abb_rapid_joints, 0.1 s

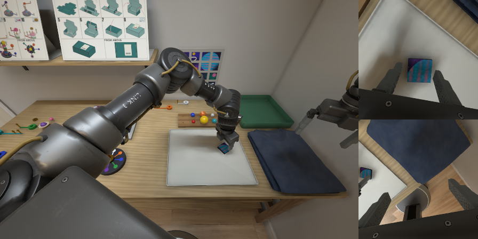R joints 125 20 -126 83 -72 35 149, 589 -233 271, 0 0 -100, 0 -100 0, 110. L joints 100 1 -128 79 -45 7 -46, 609 29 48, 19 -14 -97, -61 -79 0, 60. Torso joints 707. Base. Head 29 43. Camera 123 39 608, 64 35 -68, 48 -88 0
T_ROB_R: MoveAbsJ [124.7,19.7,-125.6,83.4,-71.7,34.8,149.0], vmax, fine, tool0;
T_ROB_R: g_MoveTo 110.0;
T_ROB_L: MoveAbsJ [100.5,1.1,-127.5,79.3,-44.9,7.4,-45.5], vmax, fine, tool0;
T_ROB_L: g_MoveTo 59.8;
Set_torso [707.0];
Set_base [0.0,0.0,0.0];
Set_head [28.6,43.0];

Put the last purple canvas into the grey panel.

T_ROB_R: MoveAbsJ [124.7,19.8,-125.6,83.4,-71.7,34.7,149.0], vmax, fine, tool0;
T_ROB_L: MoveAbsJ [100.9,2.5,-128.9,80.3,-40.7,8.6,-55.7], vmax, fine, tool0;
